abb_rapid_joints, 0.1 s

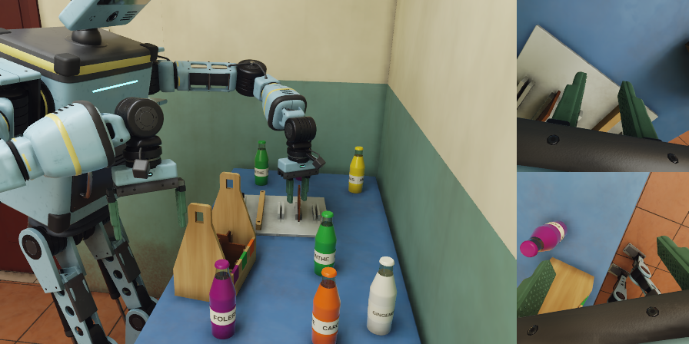R joints 91 58 -69 120 -98 103 -79, 417 -288 294, 9 -8 -99, -67 -74 0, 110. L joints 104 39 -109 83 93 -71 0, 533 260 154, 0 0 -100, -69 -72 0, 35. Torso joints 492. Base. Camera 902 -921 697, -36 86 -35, 92 39 1
T_ROB_R: MoveAbsJ [90.8,57.9,-69.5,119.9,-98.3,102.9,-78.8], vmax, fine, tool0;
T_ROB_R: g_MoveTo 110.0;
T_ROB_L: MoveAbsJ [103.6,38.9,-109.4,82.9,92.5,-70.6,-0.3], vmax, fine, tool0;
T_ROB_L: g_MoveTo 35.5;
Set_torso [491.8];
Set_base [0.0,0.0,0.0];

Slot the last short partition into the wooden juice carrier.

T_ROB_R: MoveAbsJ [90.9,58.0,-69.5,119.9,-98.3,103.0,-78.8], vmax, fine, tool0;
T_ROB_L: MoveAbsJ [104.5,46.5,-110.3,86.5,92.0,-70.2,-13.9], vmax, fine, tool0;
Set_base [-0.3,0.2,0.0];
